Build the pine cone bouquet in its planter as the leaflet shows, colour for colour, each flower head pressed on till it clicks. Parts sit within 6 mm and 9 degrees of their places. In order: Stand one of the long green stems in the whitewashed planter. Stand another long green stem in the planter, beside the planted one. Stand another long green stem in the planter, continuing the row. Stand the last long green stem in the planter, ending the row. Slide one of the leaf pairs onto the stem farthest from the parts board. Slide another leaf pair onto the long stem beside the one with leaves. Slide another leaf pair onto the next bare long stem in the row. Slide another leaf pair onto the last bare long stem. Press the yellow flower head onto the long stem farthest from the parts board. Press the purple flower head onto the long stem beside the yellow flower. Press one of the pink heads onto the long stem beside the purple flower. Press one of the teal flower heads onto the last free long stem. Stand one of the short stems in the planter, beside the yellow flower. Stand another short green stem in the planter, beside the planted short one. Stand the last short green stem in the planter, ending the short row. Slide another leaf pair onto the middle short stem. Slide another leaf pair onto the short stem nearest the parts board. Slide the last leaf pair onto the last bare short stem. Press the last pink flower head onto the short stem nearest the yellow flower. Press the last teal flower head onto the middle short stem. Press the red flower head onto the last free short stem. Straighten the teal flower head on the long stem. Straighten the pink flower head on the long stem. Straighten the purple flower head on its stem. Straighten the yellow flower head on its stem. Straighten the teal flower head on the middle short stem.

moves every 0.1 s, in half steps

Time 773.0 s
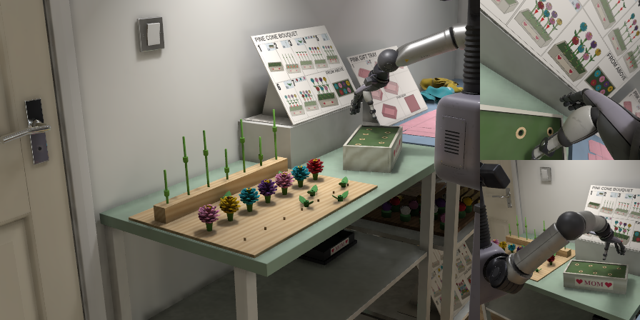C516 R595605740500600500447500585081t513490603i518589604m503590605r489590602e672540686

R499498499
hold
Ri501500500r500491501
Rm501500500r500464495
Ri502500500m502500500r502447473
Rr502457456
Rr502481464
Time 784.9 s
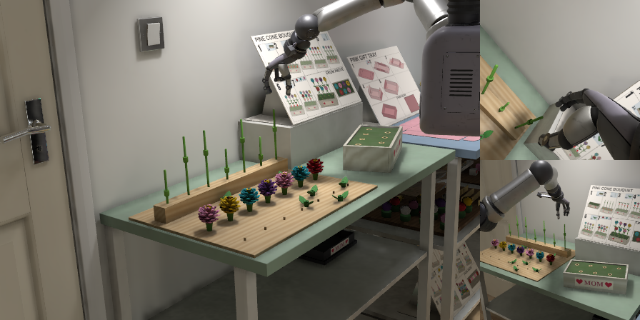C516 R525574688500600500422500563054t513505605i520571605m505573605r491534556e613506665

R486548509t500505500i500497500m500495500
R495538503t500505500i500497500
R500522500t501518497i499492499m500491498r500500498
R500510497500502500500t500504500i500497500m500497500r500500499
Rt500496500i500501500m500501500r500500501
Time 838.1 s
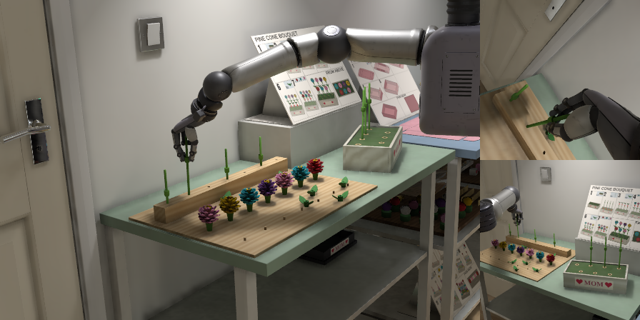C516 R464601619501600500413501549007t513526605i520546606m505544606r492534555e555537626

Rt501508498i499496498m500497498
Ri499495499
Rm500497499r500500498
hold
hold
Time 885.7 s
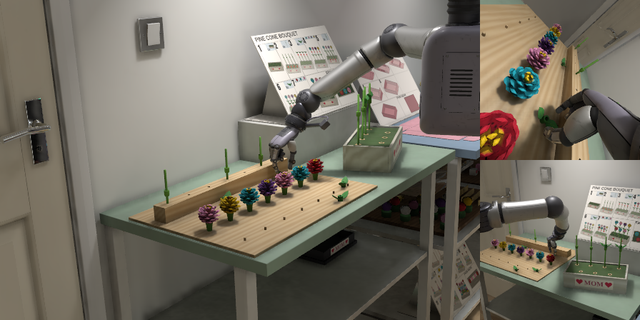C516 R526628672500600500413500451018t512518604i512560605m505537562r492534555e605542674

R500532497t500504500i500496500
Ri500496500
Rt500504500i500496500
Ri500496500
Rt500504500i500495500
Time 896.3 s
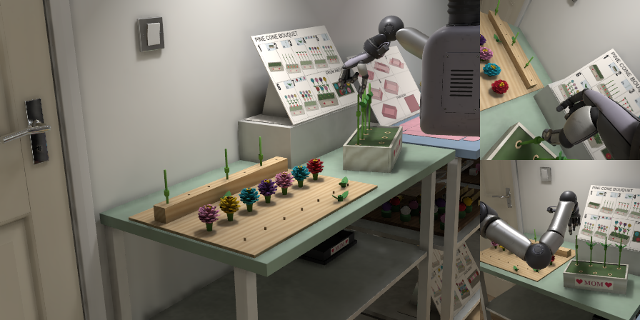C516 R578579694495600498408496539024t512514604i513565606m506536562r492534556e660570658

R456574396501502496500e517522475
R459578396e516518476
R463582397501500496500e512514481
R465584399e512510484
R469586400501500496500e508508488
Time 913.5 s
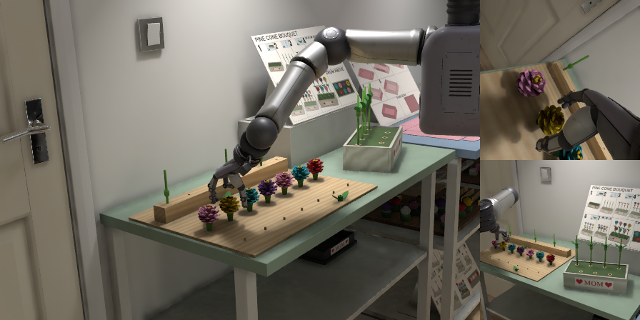C516 R490623597505599511413499549068t513501605i520581605m505582605r492534555e555538624

Rt500499500m500499500
R500500500
hold
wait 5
Rt500509500i500492500m500492500
Rt500513500i500488500m500488500
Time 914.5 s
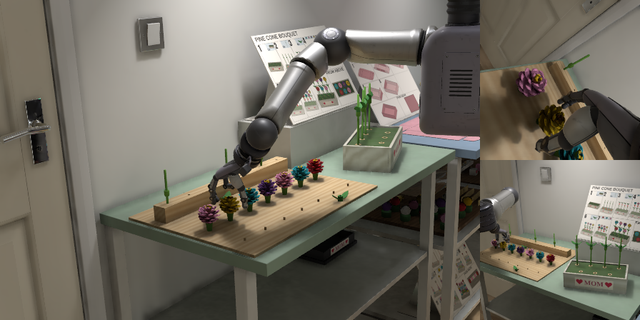C516 R490624597505599511413499549069t513499604i520580605m505581605r492534555e555538624

Rt500512500i500489500m500488500
Rt500511500i500489500m500488500
Rt500502500i500499500m500499500
Rt500506500i500499500m500499500r500500499
Rt501511499i500497500m500497499r500500497
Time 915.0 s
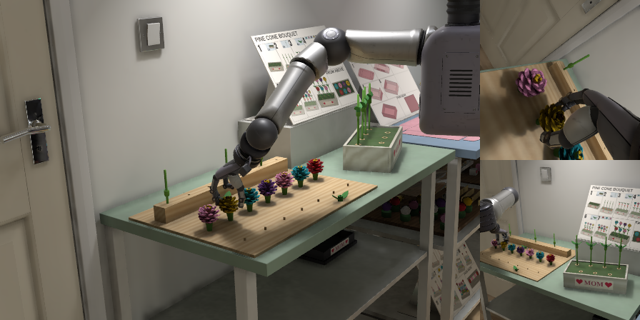C516 R490624597505599511413499549047t513510605i520569606m505569606r492534555e555538624

hold
Rt501511498i500493499m500494498
Ri499492499m500493499r500500498
Rm500493499r500500498
Rt500511499r500500498
Rr500500498
hold
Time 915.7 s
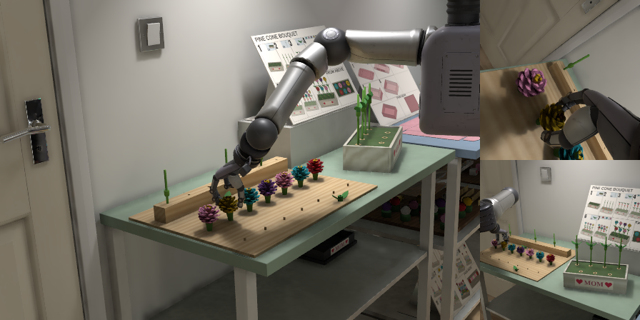C516 R490624597505599511413499549044t513511604i520568605m505568605r492534550e555538624

Rt501515498i500492499m500492498r500501498
Rt502527494i499486498m500487497
Rt503536489i499481497m500482495
Ri498481496r500501499
Rt503536488i498479496m499480494
hold
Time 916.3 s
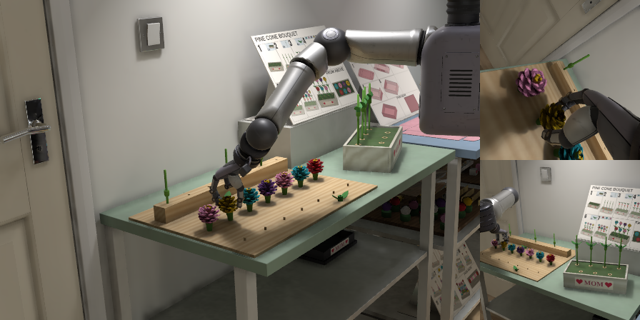C516 R490624597505599511413499549042t513513604i520568605m505568605r492536548e555538624

hold
hold
R503486497
R504470501e503486511
R513442512e513464530
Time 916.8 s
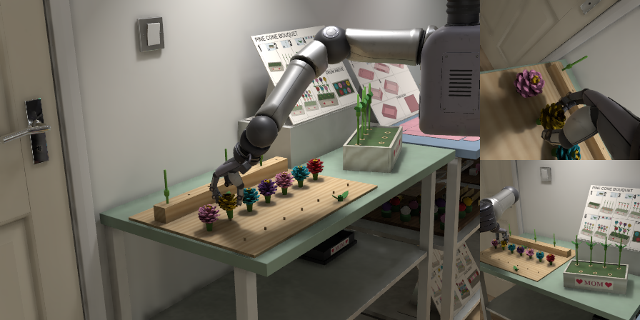C516 R490622597505599511413499549042t513514604i520568605m504568605r492536547e555537625

R524418530500498500500
R540404554
R552400571
R563404583
R569408591500498500500e583428590
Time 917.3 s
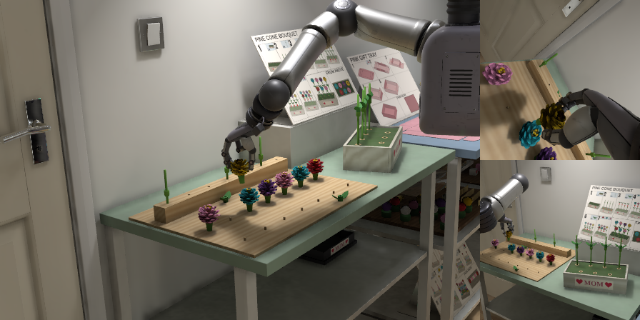C516 R499602610504599511413498548042t513513604i520568605m504567605r492536547e563523638

R570414595e594440593
R573420598503498500500e603450589
R575424599503498500500e611458583
R576428601503496500500e620470578
R578430602
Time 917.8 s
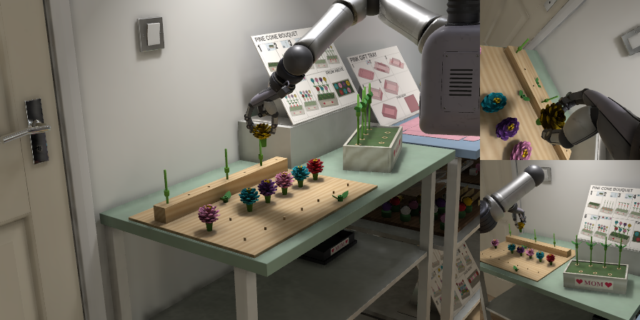C516 R514586631503599512411497546042t513513604i520568605m504567605r492536547e585512657

R579434603501496501500
R579436603
R579440603501496501500
R579444603501496501500
R581446605501496501500e647570540
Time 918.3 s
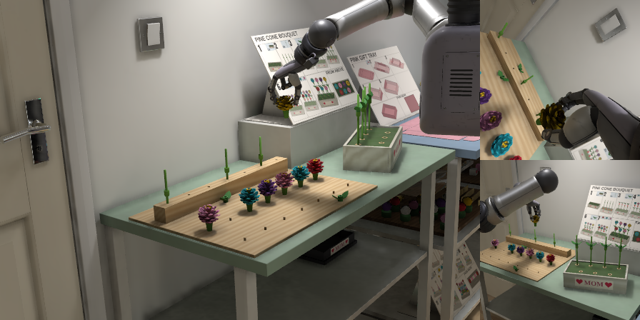C516 R530574653501599513410495544042t513513604i520568605m504567605r492536547e614514669

R584450604501496501500
R582452606501494501500
R582456606501494501500
R582458606501494501500
R584462607501496501500e570620490
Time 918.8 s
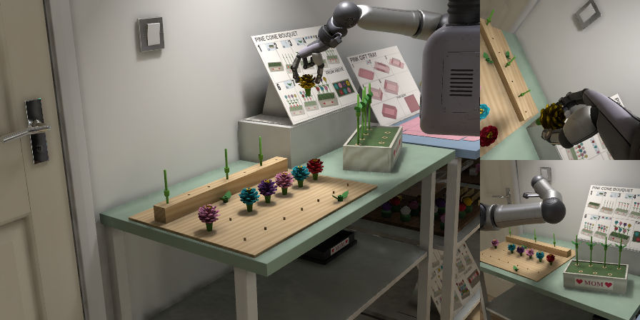C516 R547564676498599513409493540042t513513604i520568605m504567605r492536547e640536674

R587464610503496500500e556600483
R588468611503496500500e548576479
R590468613503496500500e540554479
R590470613
R590474613503498500500
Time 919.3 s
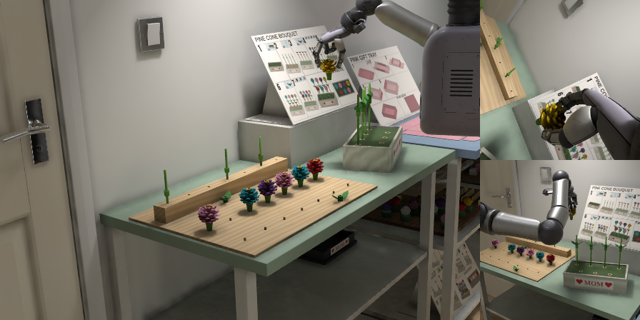C516 R565557699497599514407492537042t513513604i520568605m504567605r492536547e650552670

R588478611501498501500
R588482611503496503500
R588488611t502535488m501481495
R588492611
R588496611503498500500
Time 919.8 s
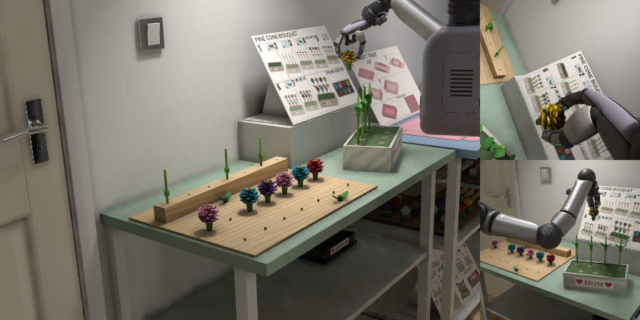C516 R583555723495599514407490535042t512514604i520568605m506568605r492536547e652555668

R588502611
R587512607503498500500
R583522602
R571536585
R553546566
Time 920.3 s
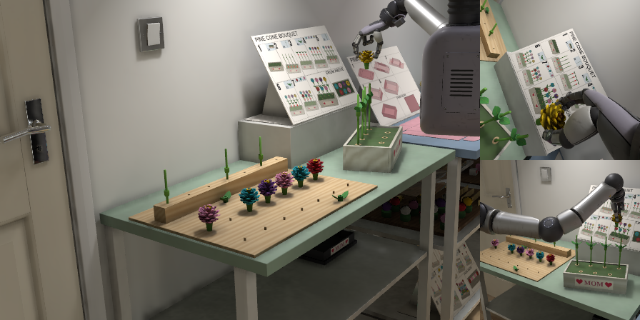C516 R600559745494599515406489533042t511514604i520568605m506568605r492536547e649550670

R532548539501500499500
R514542518
R503528503t505535488m499480494
hold
hold
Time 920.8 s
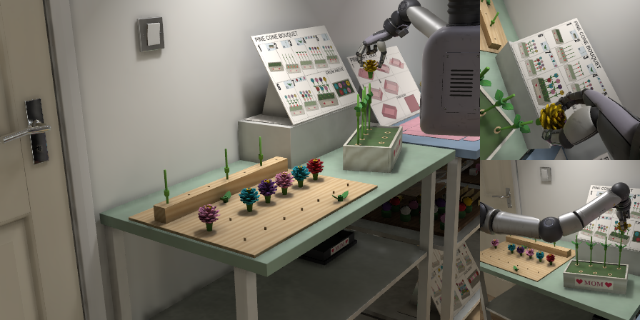C516 R603566749494599515406489533042t512513604i520568605m506568605r492536547e649550670

hold
hold
hold
hold
R497498497
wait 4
Rt505536488
hold
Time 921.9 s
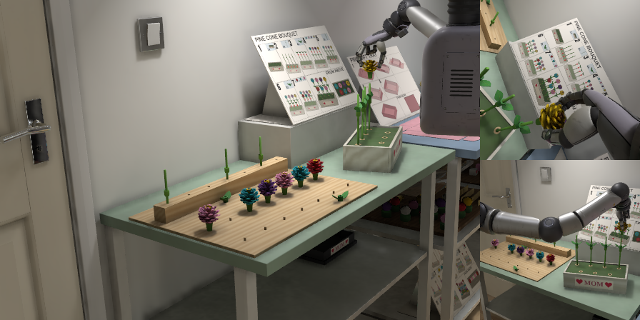C516 R602566749494599515406489533042t513513604i520568605m506568605r492536547e649550670

hold
hold
hold
hold
R498506496503500500500
R498512493506500503500
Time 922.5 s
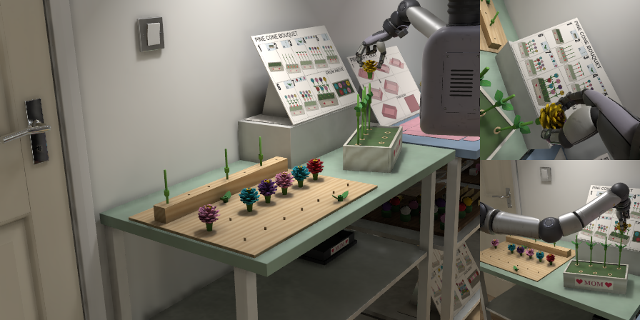C516 R602567748494599516406489533042t514513605i520568605m506567605r492536547e649550670

R500516492
R500514494
R500510497
R499510499
R497508500
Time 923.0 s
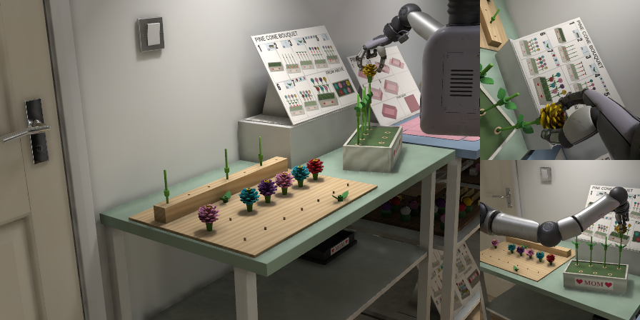C516 R602570748493598518406487533042t514513605i520568605m506567605r492536547e651554669

R497506500
R497506500
R499506499
R500506497
R501508496
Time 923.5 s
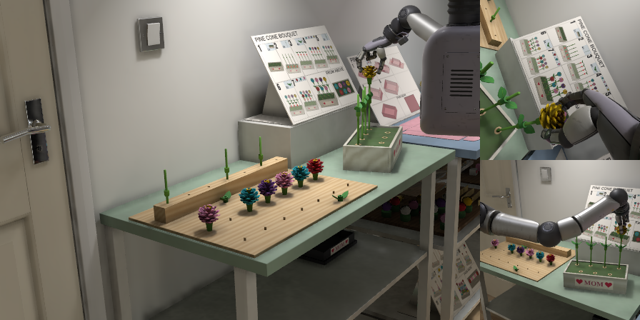C516 R602571748493598518406487533042t514513605i520568605m506567605r492536547e651554669

hold
hold
R499504499
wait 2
R499508499
R499514499
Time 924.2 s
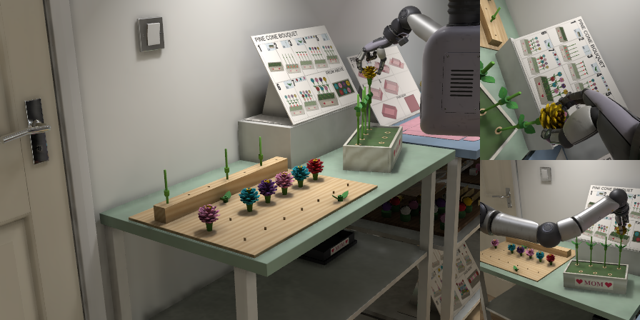C516 R602571748493598518406487533042t514513605i520568605m506567605r492536547e651554669

R500520497
R499518499
R500516497t502534488m500482494
R500516500t502533489
Rt501530490i498482496m500484495
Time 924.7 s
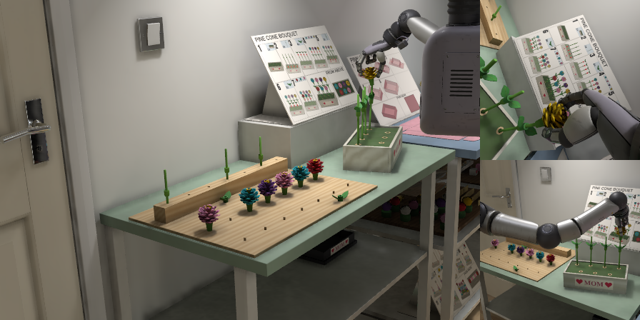C516 R602573748493598518407487533038t514515604i520566605m506566604r492536547e652555668

Rt501528492i498485497m499487497
Rt501526492m499487497
Rt501525493i498485497
hold
Rt502526493m500486497
Rt502527492i499484497
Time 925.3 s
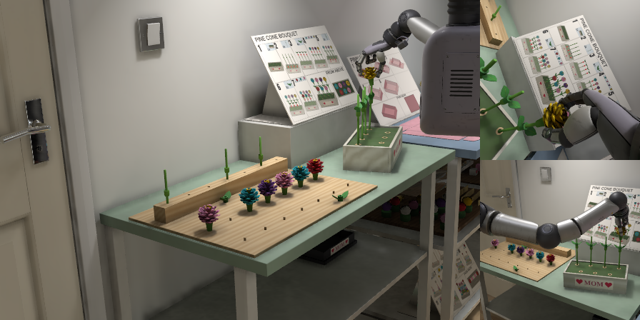C516 R602573748492598518407487533038t513515604i519566605m505566605r492536547e652555668

hold
R501504499
R501498499t501529491i499483497m500485496
R501496499
hold
R503496497
hold
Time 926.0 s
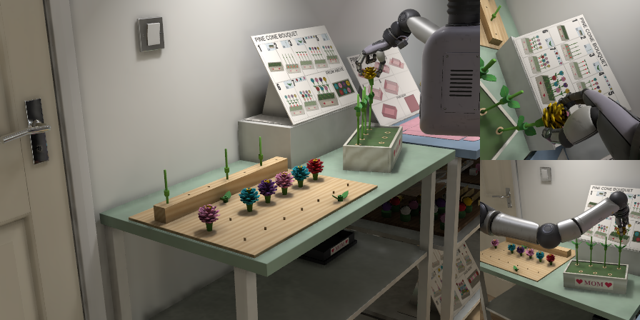C516 R602573748493598518407487533039t513515604i520566605m505566605r492536547e652555669

hold
hold
Rt501528492
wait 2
R501504496
R501512496t501527492i498484497m500486497
R501520496
R503526497
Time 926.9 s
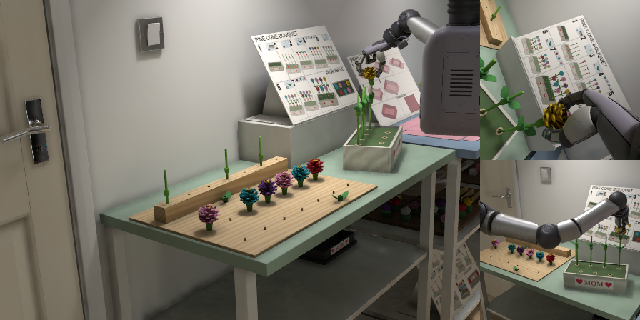C516 R602573748492598519407486533038t513515604i519566605m506566605r492536547e652555668

R503526500t502528492m500485497
Rt503530490i499482496m500483495
Rt501515495i500490498m499493498
Rt500506499i500495500m499499500r499500499
Rt500501500i500498500m499502501
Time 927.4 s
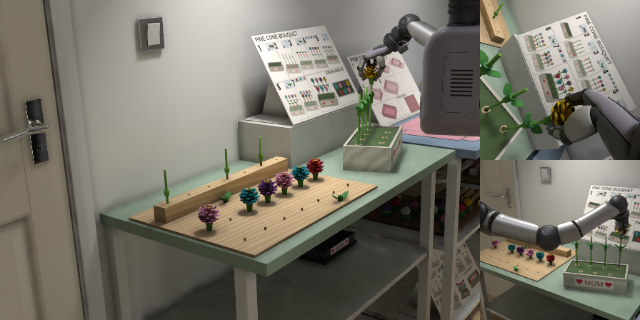C516 R602577748493598518407487533022t513525602i519561604m505559604r492536547e652556668

Rt500498501i500500501m500503501
Rt500496501i500501500m500504501
Rt501500501i500496500m500497500r500500501
Rt501500501m500497500
Ri500496500r501499503
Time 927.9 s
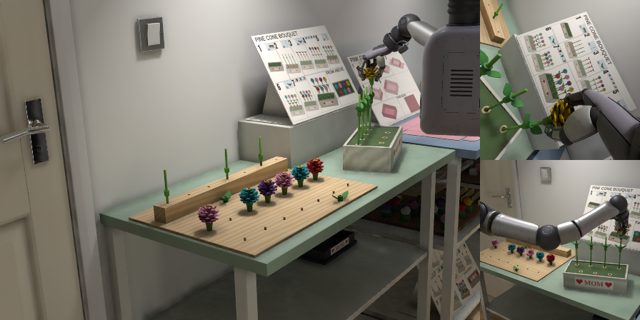C516 R602577748493598518406487533027t513521604i520561605m505560605r491536547e652556668

Rt499500500i500498500m500501500r501499503
Ri500499500r500499503
Rt499500500r500499503
Rt501500500r500499503
hold
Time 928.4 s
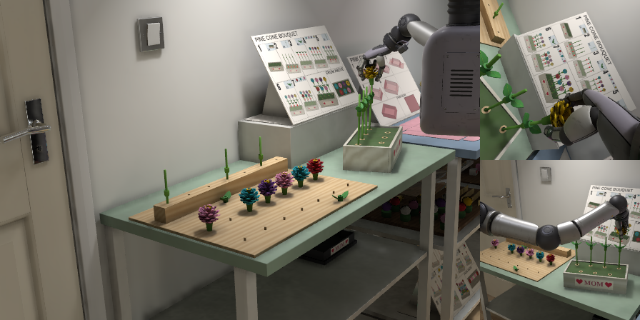C516 R602577748493598518406487533030t512519604i520562605m505561605r492534551e652556668

Rr500500502
hold
Rr500500502
hold
Rt499500500i500499500r500500501
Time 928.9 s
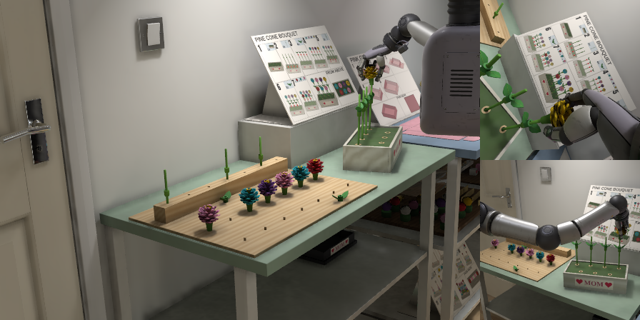C516 R602577748493598518406487533030t513519604i520562605m505561605r492534553e652556668

Rt499500500
Rt500499500i500501500m500501500r500500499
Rt500498500i500502500m500502500
Rt500496500i500504500m500504500
Rt500495500i500504500m500505500
Rt500488500i500511500m500512500r500500502
